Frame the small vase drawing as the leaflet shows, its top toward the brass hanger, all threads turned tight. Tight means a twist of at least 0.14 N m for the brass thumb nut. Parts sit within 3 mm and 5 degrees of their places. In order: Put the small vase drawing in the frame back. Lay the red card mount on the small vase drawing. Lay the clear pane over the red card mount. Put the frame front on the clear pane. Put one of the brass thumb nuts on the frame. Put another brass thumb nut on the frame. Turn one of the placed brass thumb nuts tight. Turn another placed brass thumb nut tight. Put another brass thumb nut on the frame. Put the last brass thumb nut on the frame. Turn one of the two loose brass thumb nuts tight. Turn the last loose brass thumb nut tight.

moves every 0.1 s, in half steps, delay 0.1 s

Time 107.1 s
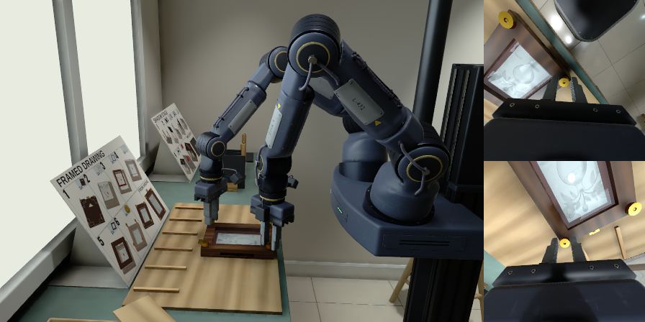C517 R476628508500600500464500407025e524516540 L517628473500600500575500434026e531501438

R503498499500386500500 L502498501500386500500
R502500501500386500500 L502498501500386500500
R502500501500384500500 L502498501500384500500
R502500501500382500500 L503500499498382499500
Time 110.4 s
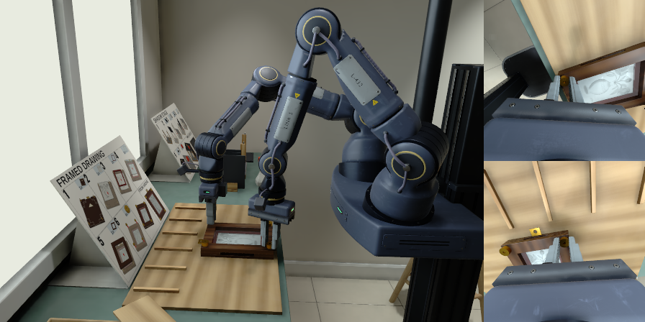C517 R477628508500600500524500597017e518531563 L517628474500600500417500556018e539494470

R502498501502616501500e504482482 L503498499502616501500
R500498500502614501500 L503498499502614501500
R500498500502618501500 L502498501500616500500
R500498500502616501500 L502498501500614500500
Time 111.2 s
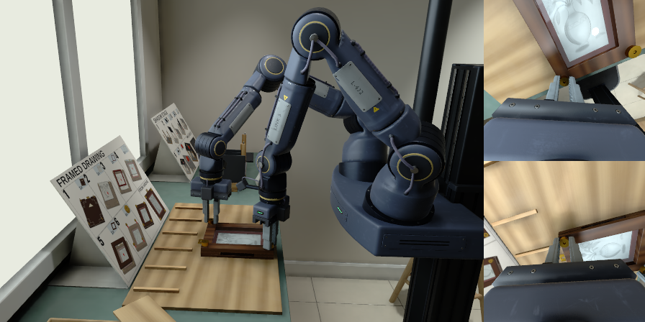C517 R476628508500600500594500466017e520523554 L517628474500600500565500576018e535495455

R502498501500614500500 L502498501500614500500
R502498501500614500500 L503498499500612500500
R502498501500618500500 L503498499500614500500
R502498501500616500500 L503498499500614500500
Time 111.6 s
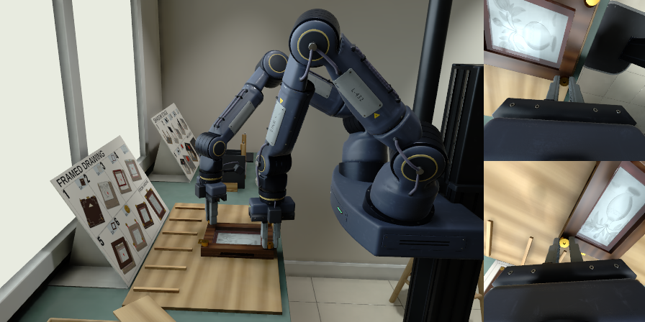C517 R476628508500600500538500407017e522519548 L517628474500600500600500503018e533498447

R502498501500614500500 L503498499500614500500
R502498501500616500500e508492470 L504498502500616500500
R502498501500618500500 L504498502500618500500
R502498501500614500500 L504498502500614500500
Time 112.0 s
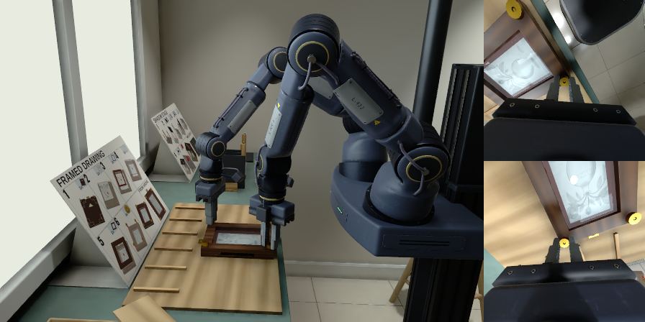C517 R476628508500600500457500410017e524516541 L517628474500600500570500428018e531501438

R502498501500614500500 L503498499500614500500
R502498501500616500500 L503498499500618500500
R502498501500616500500 L503498499500616500500
R502498501500614500500 L504498500500614500500
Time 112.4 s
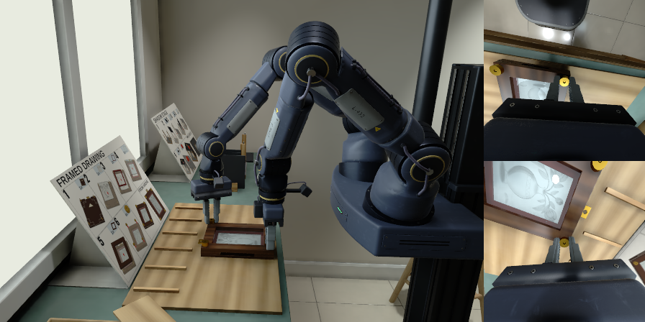C517 R477628508500600500404500470017e527514533 L517628474500600500494500400018e529505431

R502498501500608500500 L504498502500608500500
R499498502500588500500 L504498502500588500500
R499498502500560500500 L502498501500560500500
R501498503502526501500
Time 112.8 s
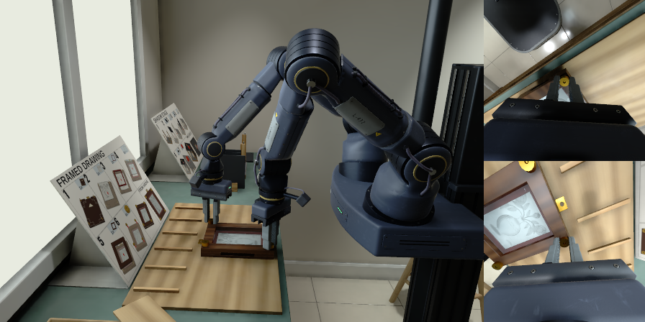C517 R477628508500600500408500539017e529514526 L517628474500600500432500427018e528508426

L503498499500508500500
R501498503500500500500
hold
hold
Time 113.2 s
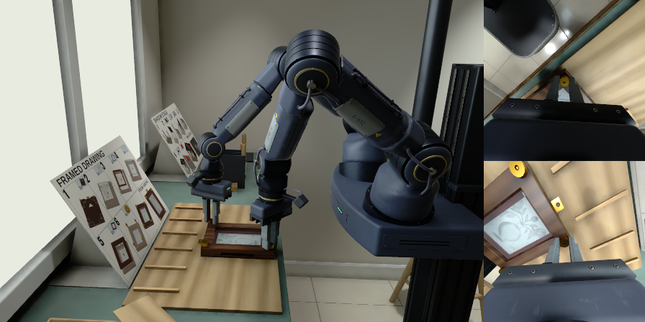C517 R476628508500600500411500546017e530514524 L517628473500600500426500433018e528509425

R501498503500500500510 L504498502500498500510
R501498503500500500508 L504498502500498500508
hold
hold
hold
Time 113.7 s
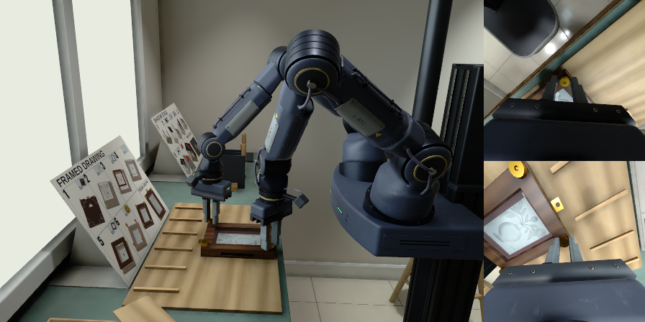C517 R476628508500600500411500546017e530514524 L517628473500600500427500432026e528509425

hold
hold
hold
R503498499500474500500e493502514 L502500501500476500500
R503498499500430500500 L502500501500432500500
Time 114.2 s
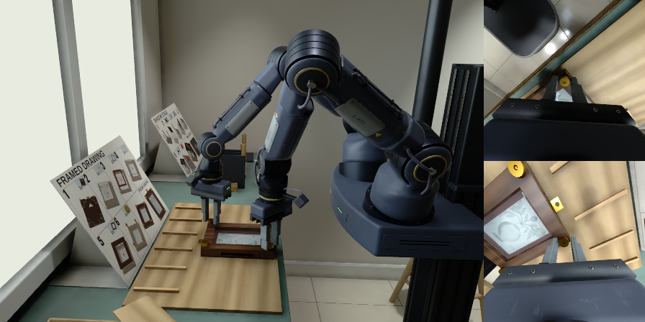C517 R476628508500600500411500546025e530514524 L517628474500600500427500432026e528509425

R502498501500398500500 L502498501500398500500
R501498503500384500500 L502498501500384500500e504486520
R502498501500384500500 L502498501500384500500
R502498501500384500500 L502498501500384500500
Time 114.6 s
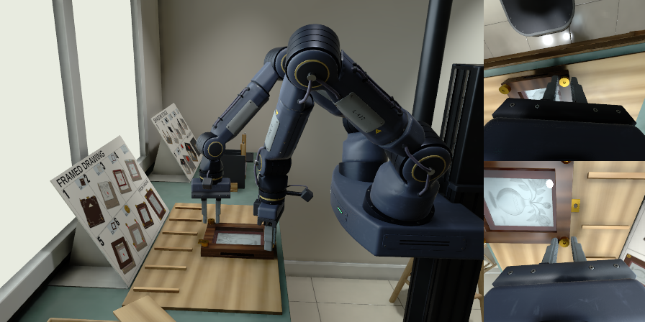C517 R476628508500600500401500485025e527514531 L517628474500600500480500402026e529506429

R502498501500386500500 L502498501500384500500
R502500501500386500500 L502498501500386500500
R502500501500386500500 L502498501500386500500
R502498501500384500500e485516544 L502500501500382500500
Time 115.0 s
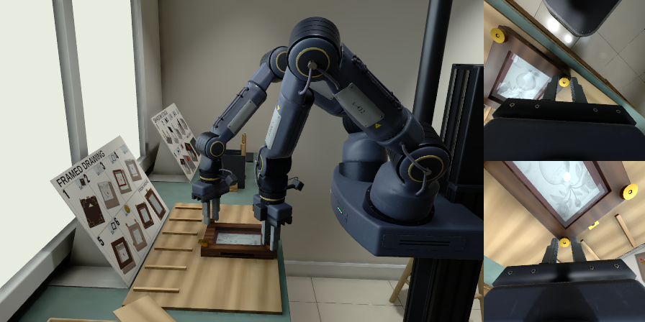C517 R476628508500600500445500417025e525515538 L517628474500600501559500419026e530502435

R502498501500384500500 L502500501498384499500
R502498501500384500500 L502498501498384499500
R504500500500384500500 L502498501500384500500
R503500499500386500500 L503498499500386500500
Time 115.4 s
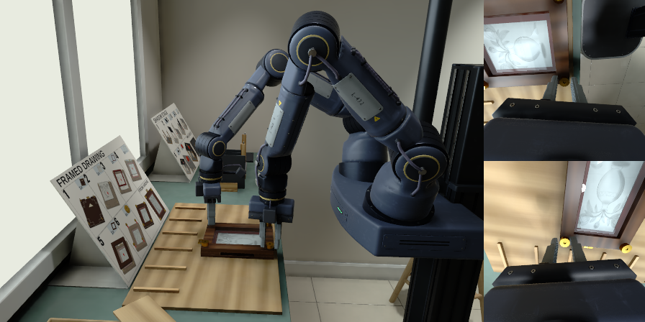C517 R476628508500600500525500403025e522518546 L517628474500600500600500490026e532499443

R502500501500384500500 L502498501500386500500
R502498501500384500500 L502500501500384500500
R502498501500386500500 L502500501500384500500
R502498501500386500500 L503498499500386500500
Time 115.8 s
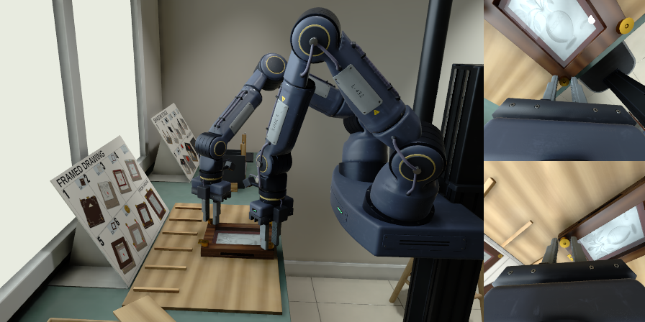C517 R476628508500600500589500454025e520522553 L517628474500600500574500567026e534496452

R502498501500384500500 L503498499500386500500
R503498499500384500500 L502500501500386500500
R503500499500386500500e492526525 L502500501500386500500
R502500501500386500500 L502498501500386500500
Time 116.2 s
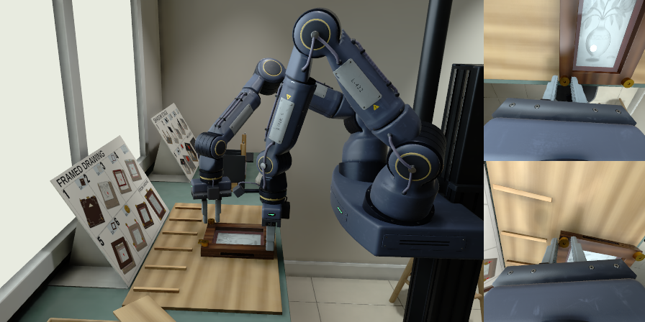C517 R476628508500600500594500534025e519526558 L517628474500600500500500600026e536495461

R500498500500386500500 L503498499500388500500
R501498498499384502500 L502498501500386500500
R502500501499384502500 L502498501500384500500
R502498501500384500500e496524518 L502500501500386500500
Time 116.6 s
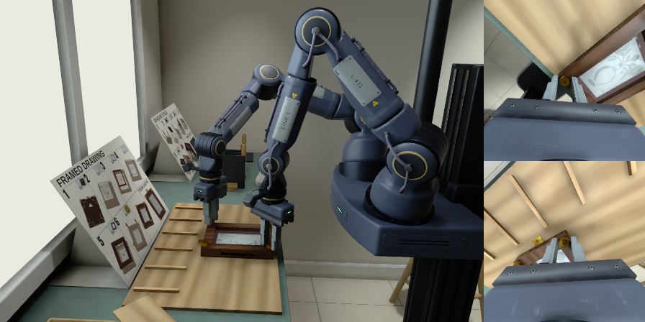C517 R476628508500600500538500592025e518530562 L517628474500600500426500568026e538494468

R502498501500402500500 L503500499500404500500
R503500499500440500500 L501498498500440500500
R503500499500472500500 L503498499500472500500
R501498498500490500500 L501500498500490500500
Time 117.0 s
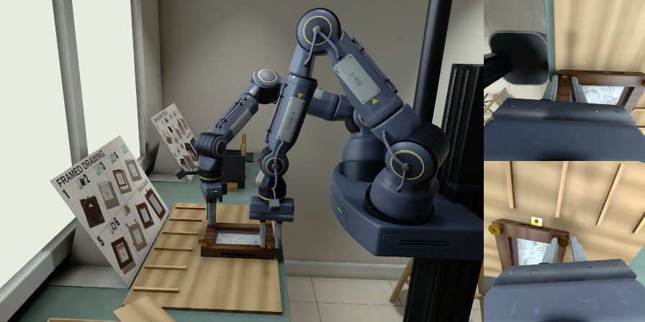C517 R476628508500600500473500596025e517534565 L517628474500600500400500508026e540494474

L502500501
R502498501
R502498501500500500474 L502498501499502502474
hold
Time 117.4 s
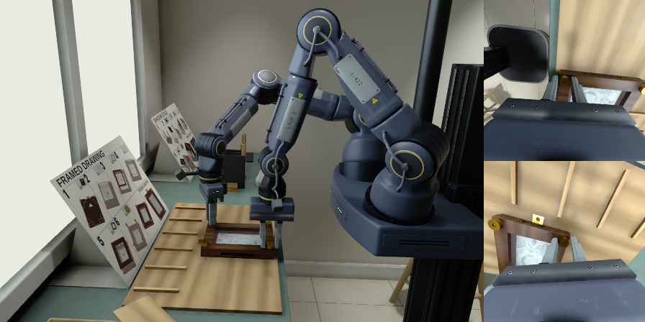C517 R476628508500600500469500595025e517534565 L517628474500600500400500503026e540495474

hold
hold
hold
hold
R502500501501516503500 L503500499501514498500
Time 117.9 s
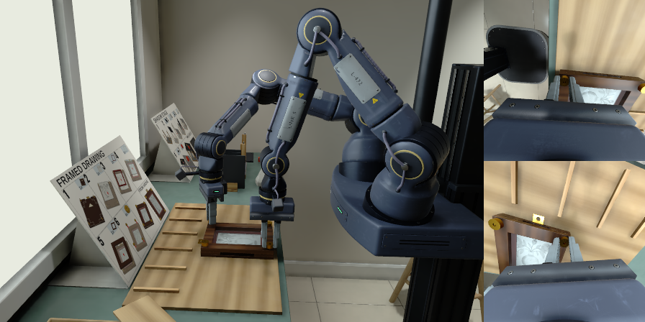C517 R476628508501600500469500595017e517534565 L517628474500600500400500504018e540494474

R502500501501542503500 L503500499501540498500
R502500501500570500500 L503500499500570500500
R502500501500594500500e501490489 L503500499500594500500
R502500501500608500500 L503500499500610500500
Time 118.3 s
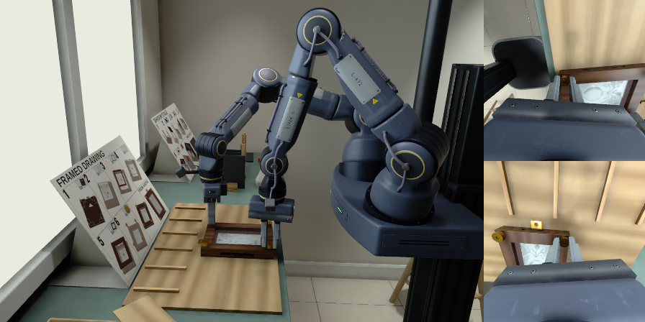C517 R476628508500600500496500600017e517532564 L517628474500600500405500531018e540494472

R502500501500616500500 L503500499500616500500e486502455
R502500501500616500500 L503500499500616500500
R502500501500618500500 L503500499500616500500
R502500501500614500500 L503500499500614500500
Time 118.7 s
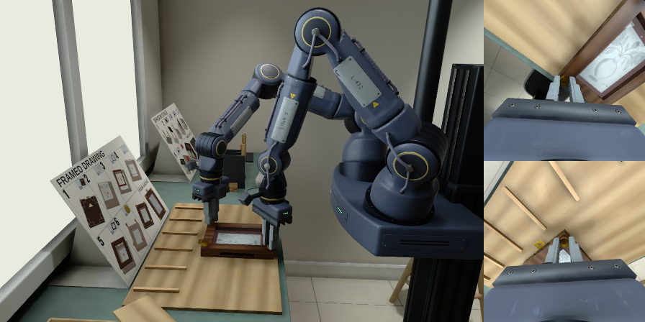C517 R476628508500600500570500572017e518528561 L517628474500600500457500590018e537494464

R502500501500618500500 L503500499500616500500
R502500501500614500500e504486478 L503500499500614500500
R502500501500614500500 L503500499500614500500
R502500501500616500500 L503500499500616500500
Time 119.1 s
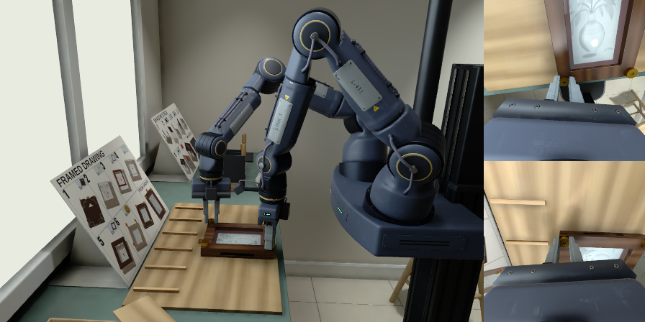C517 R476628508500600500600500497017e520524556 L517628474500600500538500593018e535495456

R502500501500614500500 L503500499500612500500
R502500501500616500500 L503500499500614500500
R502500501500616500500 L503500499500614500500
R502500501501618498500e505490471 L503500499500616500500
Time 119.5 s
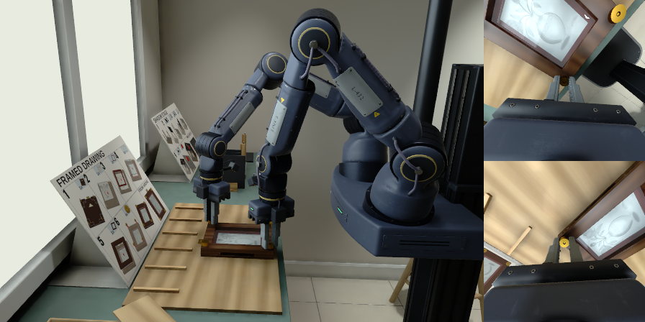C517 R476628508500600500565500424017e521520550 L517628474500600500594500535018e533497447

R502500501500616500500 L504500500500614500500
R502500501500616500500 L504500500500616500500
R502500501500614500500 L504500500500614500500
R502500501500616500500 L504500500500618500500
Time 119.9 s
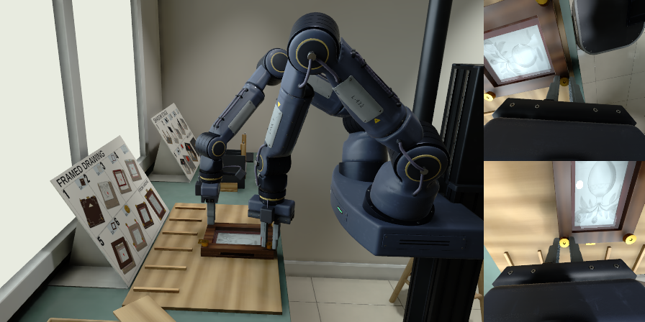C517 R476628508500600500487500401017e523517543 L517628474500600500589500454018e531501439

R502500501500616500500 L503500499500616500500
R502500501500616500500 L503500499500614500500
R502500501500616500500 L504500500500614500500
R502500501500618500500e511498465 L504500500500618500500
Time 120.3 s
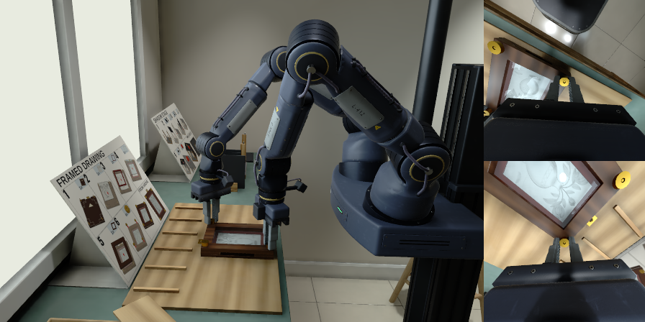C517 R476628508500600500418500443017e526515535 L517628474500600500526500403018e529505432

R502500501500616500500 L504500500500618500500
R502500501500604500500 L504500500500604500500
R502498501500588500500 L504500500500586500500
R502498501502558501500 L504500500500558500500
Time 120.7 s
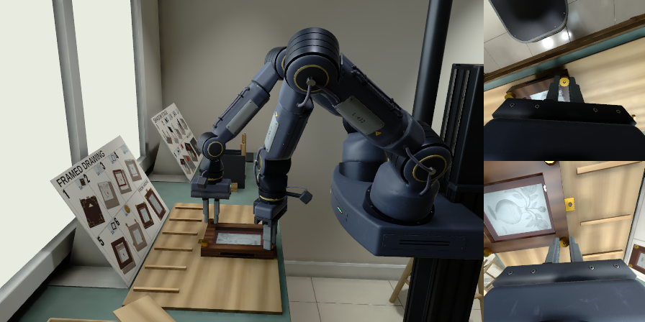C517 R476628508500600500402500520017e528514528 L517628474500600500447500415018e528508426

R502498501502528501500 L504500500500528500500
hold
R502498501500500500500
hold
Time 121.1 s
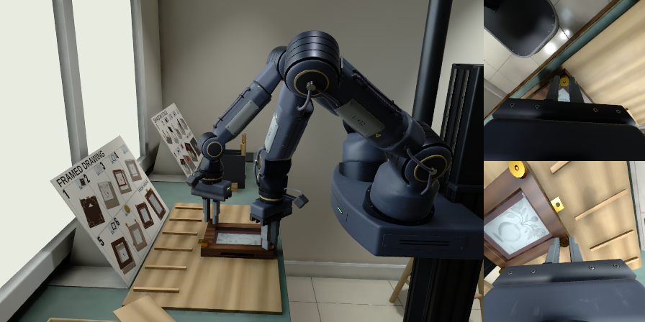C517 R476628508500600500411500546017e529514525 L517628474500600500426500432018e528509425

hold
R502498501500500500510 L503500499500498500510
R502498501500500500508 L503500499500498500508
hold
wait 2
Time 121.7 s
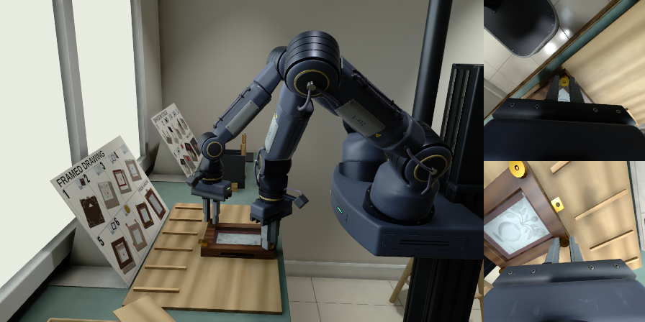C517 R476628508500600500411500546024e529514525 L517628473500600500426500432025e528509425

hold
R502500501500476500500 L501498503500476500500
R502500501500436500500 L501498503500436500500
R501498503500406500500 L502498501500406500500
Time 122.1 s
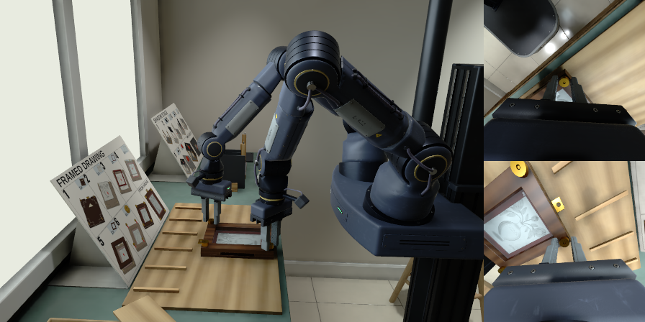C517 R477628508500600500408500540025e529514525 L517629473500600500431500428026e528509425

R501498503500392500500 L504498502500392500500
R502498501500392500500e483508543 L504498502500392500500
R502498501500396500500 L502500501500394500500
R502498501500394500500 L502500501500392500500
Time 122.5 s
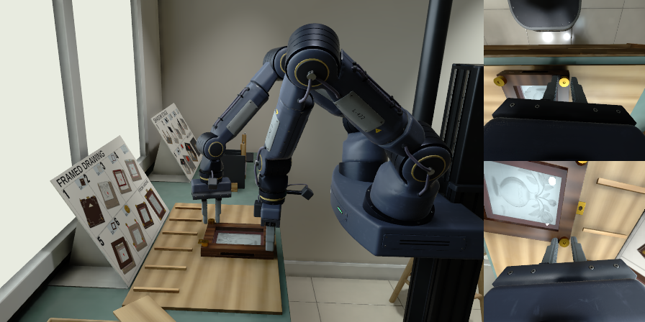C517 R476628508500600500405500470025e527514533 L517628474500600500495500400026e529506430

R502500501500392500500 L502498501500392500500
R502500501500392500500 L502498501500394500500
R502498501500394500500 L502498501500394500500
R502498501500396500500 L502498501500394500500
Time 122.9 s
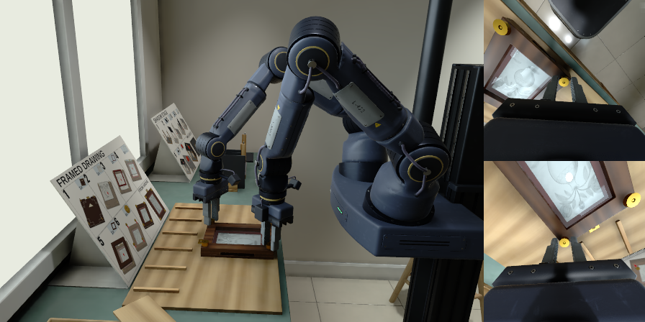C517 R476629508500600500453500412025e524516540 L517628473500600500566500425026e530502436

R502498501500392500500 L502498501500392500500e504488529
R502500501500392500500 L502500501500392500500
R503500499500392500500 L502500501500392500500
R503500499500394500500 L502500501500394500500
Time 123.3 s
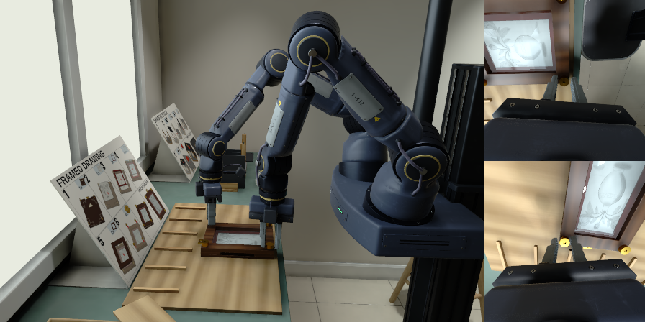C517 R476628508500600500527500404025e522518547 L517628474500600500600500493026e532499442

R502498501500394500500e489524532 L502498501500394500500
R502498501500392500500 L503498499501392498500
R502498501500394500500 L502498501501394498500
R503498499500392500500 L502498501500392500500
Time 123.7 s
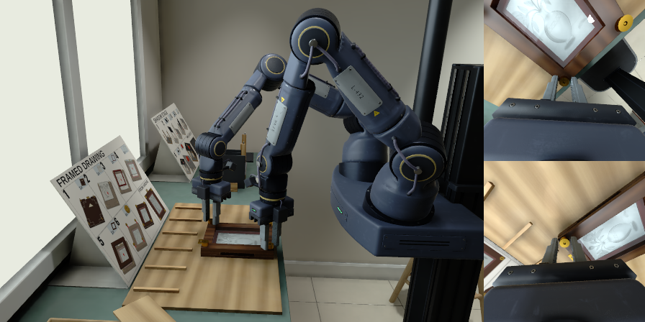C517 R476628508500600500586500449025e520522553 L517628474500600500577500564026e534497450

R502500501500394500500 L502500501498396499500
R502500501500392500500 L503500499500394500500
R502498501500394500500 L502500501500394500500
R503498499500392500500 L503498499500392500500
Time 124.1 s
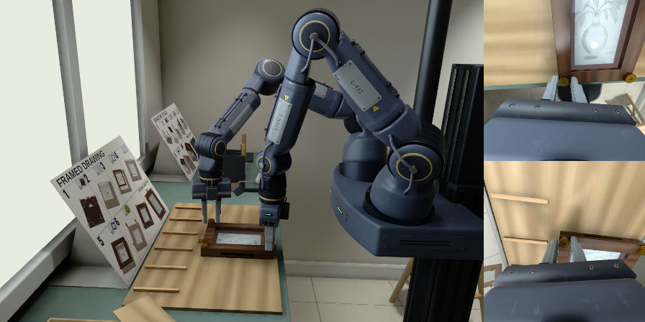C517 R476629508500600500597500524025e519526558 L517629474500600500511500599026e536495458

R501498498500394500500e494524521 L502498501500396500500
R500500500499412502500 L503498499500414500500
R502500501499444502500 L502500501500444500500
R503498499500472500500 L502500501500472500500
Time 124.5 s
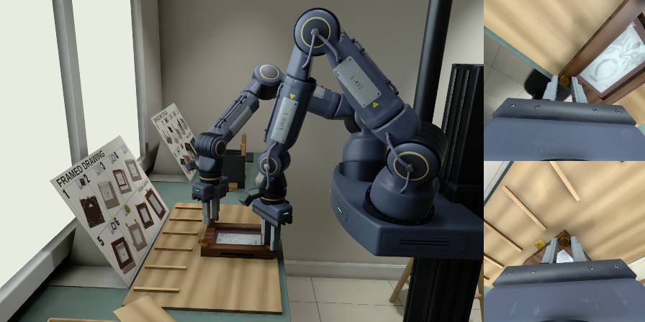C517 R476628508500600500556500583025e518530562 L517628474500600500442500581026e537494465

R503498499
R502498501500498500500
R502498501
R500498500500500500474 L501498498500500500474
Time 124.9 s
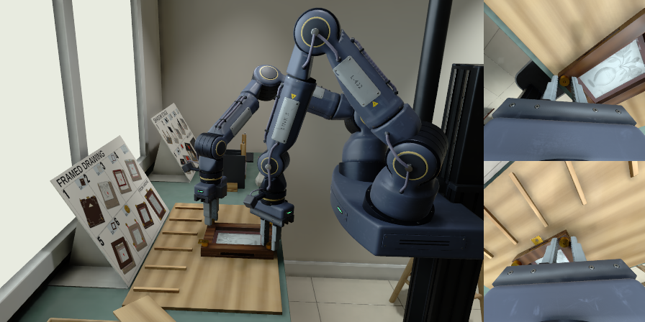C517 R476628508500600500545500589025e518530562 L517629474500600500432500573026e538494466

hold
hold
L502498501
hold
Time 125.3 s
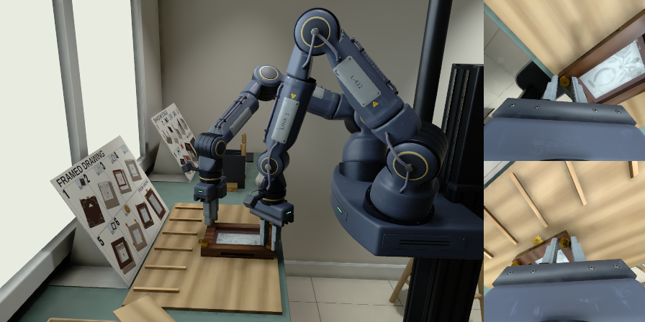C517 R476628508500600500545500589021e518531562 L517628473500600500432500573020e538494466

hold
R503498499500514500500 L502498501500512500500
R503498499500536500500 L502498501500536500500
R503498499502564501500 L502498501500564500500
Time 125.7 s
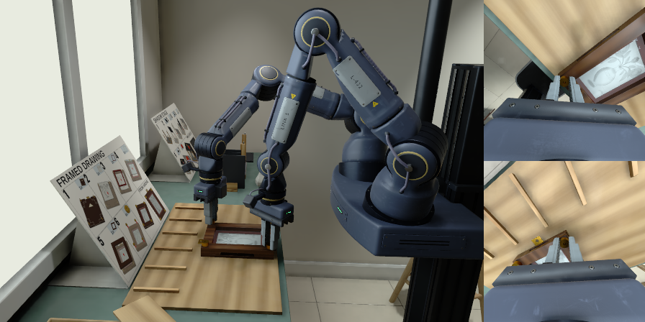C517 R476628508500600500548500588017e518530562 L517628474500600500434500575018e537494466

R503498499502590501500 L502498501500592500500
R503498499500608500500 L502498501500608500500
R503498499500616500500e504484482 L503498499500616500500
R503498499500616500500 L503498499500616500500
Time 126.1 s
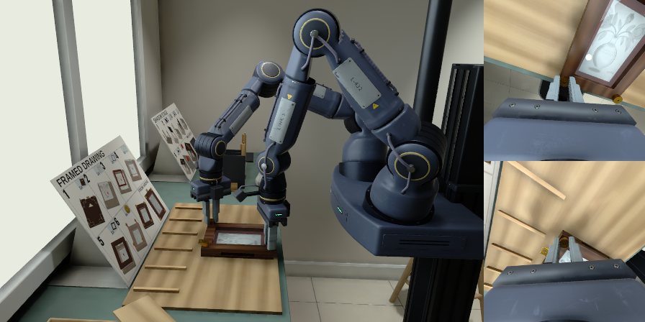C517 R476628508500600500589500546017e519527559 L517628474500600500488500599018e536495461

R502498501500614500500 L502500501500612500500
R502498501500618500500 L502500501500616500500
R500498500502616501500 L502498501502614501500
R500498500502618501500 L502498501502616501500
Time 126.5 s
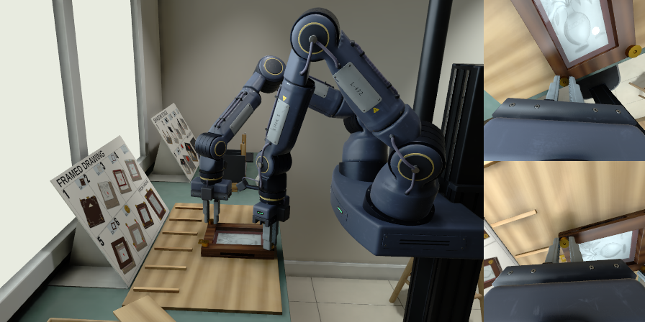C517 R477629508500600500594500465017e520523554 L517628474500600500565500576018e534496453

R499498502500616500500e508486475 L502500501500614500500
R501498503500618500500 L503498499500618500500
R501498503502616501500 L503498499500618500500
R501498503502614501500 L503500499500612500500
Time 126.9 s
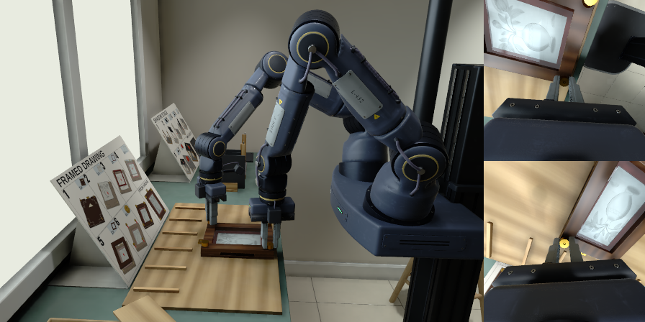C517 R477629508500600500536500407017e522519548 L517628474500600500600500501018e532499444

R501498503502616501500 L504500500500614500500
R501498503502608501500e507492472 L504498500500608500500
R501498503502594501500 L504498500500594500500
R501498503502584501500 L504498500500582500500
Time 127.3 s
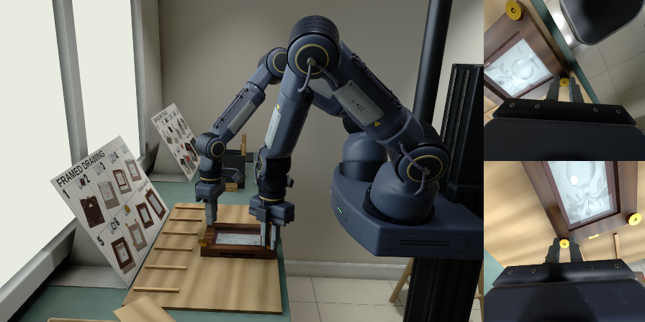C517 R477629508500600500458500409017e524516541 L517629474500600500571500429018e530502436

R501498503502572501500 L504498500500572500500
R501498503500560500500 L504498500500562500500
R499498502500548500500 L504498502500550500500
R499498502501534503500 L505498503500534500500
